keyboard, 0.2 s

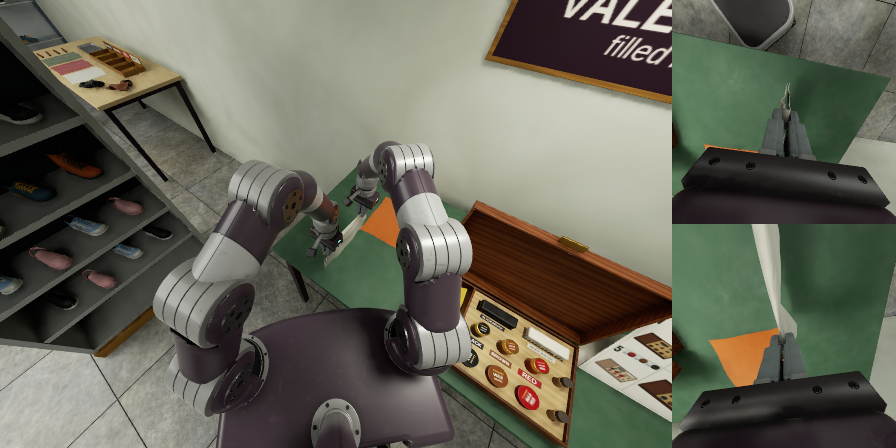R 101 695 540, -1 100 1, -80 -1 60, 8. L -28 696 374, 1 100 1, -80 0 60, 9. Base. Head -8 55. Camera 1672, 0 82 57, 100 0 0

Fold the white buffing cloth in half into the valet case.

R> x3 L> x4 B -38 -43 0.0
